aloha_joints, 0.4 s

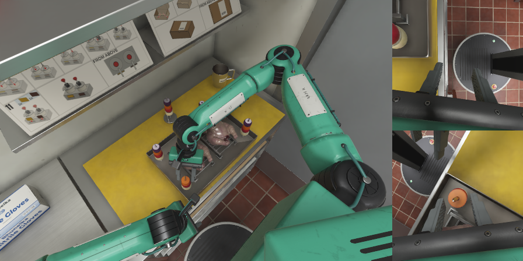R joints 92 39 -104 121 -76 62 -54, 412 -64 133, -26 32 -91, 78 63 0, 42. L joints 84 31 -109 139 -116 55 12, 300 6 91, -7 -43 -90, -98 17 0, 49. Torso joints 738. Base. Camera 212 73 856, 38 -36 -86, -69 -72 0
[1.461, 0.547, -1.901, 2.423, -2.029, 0.955, 0.216, 0.45, 1.604, 0.677, -1.820, 2.105, -1.319, 1.087, -0.940, 0.38, 0.738, 0.000, 0.000, 0.000]

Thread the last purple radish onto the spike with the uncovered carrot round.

[1.451, 0.546, -1.909, 2.416, -2.043, 0.952, 0.215, 0.45, 1.604, 0.800, -1.774, 2.028, -1.200, 1.125, -1.053, 0.38, 0.743, 0.000, 0.000, 0.000]
